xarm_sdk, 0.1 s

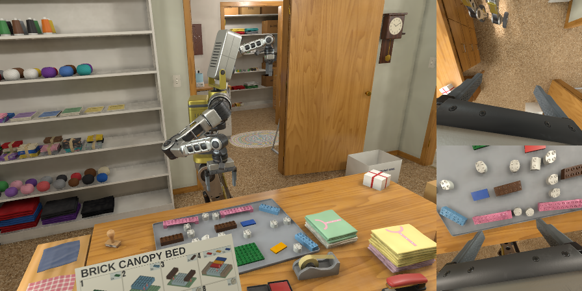R 41 -465 178, 0 0 -100, -96 -30 0, 110. L 385 337 568, 0 0 -100, 0 100 0, 110. Base. Camera 48 -1600 795, -1 94 -35, 100 -1 -4
right.set_servo_cartesian([41.0, -464.8, 177.8, -179.9, 0.1, -72.8])
right.set_gripper_position(850)
left.set_servo_cartesian([385.3, 337.3, 567.9, 180.0, 0.0, -179.9])
left.set_gripper_position(850)
base.move(0.0, 0.0, 0.0)

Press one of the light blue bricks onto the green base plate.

right.set_servo_cartesian([40.7, -461.2, 168.3, -179.9, 0.1, -72.8])
